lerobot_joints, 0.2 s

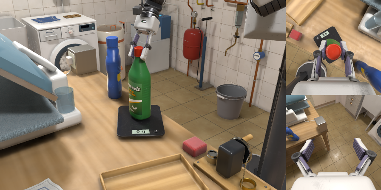R joints 162 16 125 132 -25 15, 606 -226 448, 80 38 -46, 44 -90 2, 96. L joints 148 31 120 -93 -54 -42, 476 498 271, 11 56 -82, 98 -19 0, 34. Torso joints 788. Camera 159 1383 589, 29 -85 -45, -95 -32 0
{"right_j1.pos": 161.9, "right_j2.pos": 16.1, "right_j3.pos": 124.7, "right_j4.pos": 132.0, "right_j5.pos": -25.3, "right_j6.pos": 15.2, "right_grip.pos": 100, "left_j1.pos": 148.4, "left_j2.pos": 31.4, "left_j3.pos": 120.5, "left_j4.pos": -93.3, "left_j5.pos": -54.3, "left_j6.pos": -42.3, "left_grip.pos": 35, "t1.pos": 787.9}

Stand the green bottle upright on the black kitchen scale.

{"right_j1.pos": 161.9, "right_j2.pos": 16.1, "right_j3.pos": 124.7, "right_j4.pos": 132.0, "right_j5.pos": -25.3, "right_j6.pos": 15.2, "right_grip.pos": 100, "left_j1.pos": 147.3, "left_j2.pos": 31.5, "left_j3.pos": 120.6, "left_j4.pos": -94.5, "left_j5.pos": -53.9, "left_j6.pos": -40.9, "left_grip.pos": 29, "t1.pos": 787.9}
